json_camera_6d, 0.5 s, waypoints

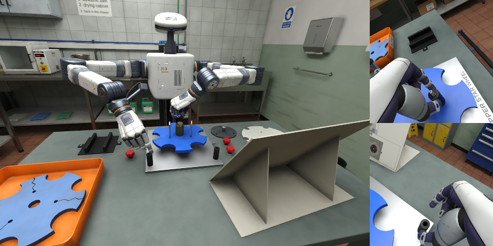R -131 80 589, 31 78 55, 42 40 -81, 31, tips 15 15 124, 15 79 126, 6 43 74, -10 40 66, -21 39 60. L -32 -28 767, -9 76 64, 98 -6 20, 7, tips 15 -31 124, 15 -61 125, 7 -45 63, -10 -43 56, -22 -42 51. Base. Camera 420, 3 -90 -44
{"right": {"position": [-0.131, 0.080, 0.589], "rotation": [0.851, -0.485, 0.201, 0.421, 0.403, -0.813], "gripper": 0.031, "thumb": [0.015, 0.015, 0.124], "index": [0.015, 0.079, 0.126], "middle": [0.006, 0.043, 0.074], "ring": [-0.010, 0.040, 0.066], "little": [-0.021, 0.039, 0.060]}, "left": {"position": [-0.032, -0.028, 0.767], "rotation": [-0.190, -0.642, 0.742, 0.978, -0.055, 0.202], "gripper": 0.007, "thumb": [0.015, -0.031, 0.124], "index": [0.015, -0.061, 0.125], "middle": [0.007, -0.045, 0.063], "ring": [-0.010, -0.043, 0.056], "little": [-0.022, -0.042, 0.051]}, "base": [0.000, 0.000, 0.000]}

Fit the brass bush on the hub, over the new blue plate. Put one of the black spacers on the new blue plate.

{"right": {"position": [-0.131, 0.080, 0.588], "rotation": [0.851, -0.485, 0.201, 0.421, 0.403, -0.813], "gripper": 0.031, "thumb": [0.015, 0.015, 0.124], "index": [0.015, 0.079, 0.125], "middle": [0.006, 0.043, 0.074], "ring": [-0.010, 0.040, 0.066], "little": [-0.021, 0.039, 0.060]}, "left": {"position": [-0.032, -0.016, 0.773], "rotation": [-0.197, -0.649, 0.735, 0.977, -0.066, 0.203], "gripper": 0.000, "thumb": [0.017, -0.047, 0.118], "index": [0.018, -0.044, 0.119], "middle": [0.006, -0.045, 0.062], "ring": [-0.010, -0.041, 0.057], "little": [-0.021, -0.041, 0.052]}, "base": [0.000, 0.000, 0.000]}
